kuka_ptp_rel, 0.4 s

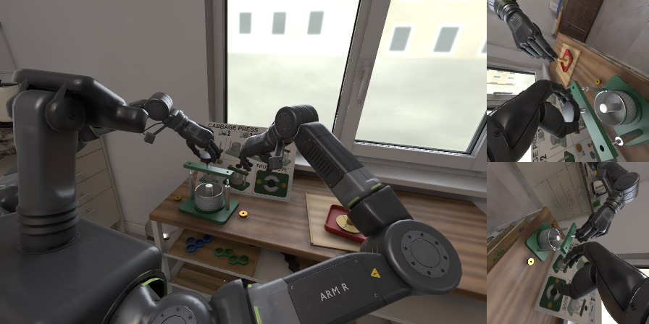R joints 123 55 -73 104 109 -70 -45, 542 -169 242, 51 0 -86, 1 100 0, 43, tips 15 18 124, 24 75 125, 7 76 125, -10 40 66, -21 40 59. L joints 125 34 -82 95 101 -61 -35, 582 31 224, 50 0 -87, 1 100 0, 43, tips 15 -16 124, 24 -75 125, 7 -74 125, -10 -43 56, -22 -42 51. Torso joints 114. Base. Camera -25 -341 539, 84 33 -43, 38 -93 3

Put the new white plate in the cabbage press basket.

R: GRIP(42.9)
L: PTP_REL {A1 -0.39, A2 0.18, A3 -0.13, A4 0.46, A5 -0.43, A6 0.36, A7 0.20}
L: GRIP(28.2)
